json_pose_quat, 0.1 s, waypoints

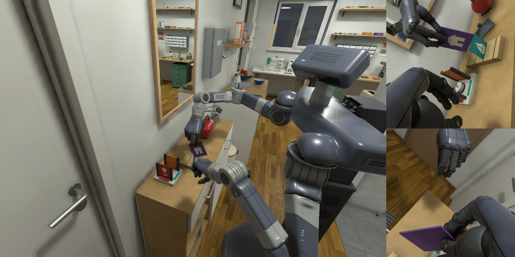R 486 -24 202, 2 3 -100, 2 100 3, 0, tips 15 39 124, 24 52 126, 6 54 125, -10 43 57, -22 41 52. L 418 164 166, 39 -6 -92, -48 84 -26, 16, tips 15 -31 124, 24 -62 125, 6 -62 125, -10 -40 66, -22 -39 59. Base. Camera 318 698 712, 21 -84 -49, -96 -26 3
{"right": {"position": [0.486, -0.024, 0.202], "rotation": [0.012, 0.009, 1.000, 0.016], "gripper": 0.000, "thumb": [0.015, 0.039, 0.124], "index": [0.024, 0.052, 0.126], "middle": [0.006, 0.054, 0.125], "ring": [-0.010, 0.043, 0.057], "little": [-0.022, 0.041, 0.052]}, "left": {"position": [0.418, 0.164, 0.166], "rotation": [0.183, -0.274, 0.940, -0.084], "gripper": 0.016, "thumb": [0.015, -0.031, 0.124], "index": [0.024, -0.062, 0.125], "middle": [0.006, -0.062, 0.125], "ring": [-0.010, -0.040, 0.066], "little": [-0.022, -0.039, 0.059]}, "base": [0.000, 0.000, 0.000]}

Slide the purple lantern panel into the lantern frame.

{"right": {"position": [0.500, -0.015, 0.209], "rotation": [0.012, 0.119, 0.993, -0.013], "thumb": [0.016, 0.048, 0.121], "index": [0.023, 0.047, 0.123], "middle": [0.006, 0.050, 0.123], "ring": [-0.011, 0.043, 0.057], "little": [-0.021, 0.040, 0.053]}, "left": {"gripper": 0.015, "thumb": [0.015, -0.032, 0.124], "little": [-0.021, -0.039, 0.059]}, "base": [0.000, 0.001, 0.001]}
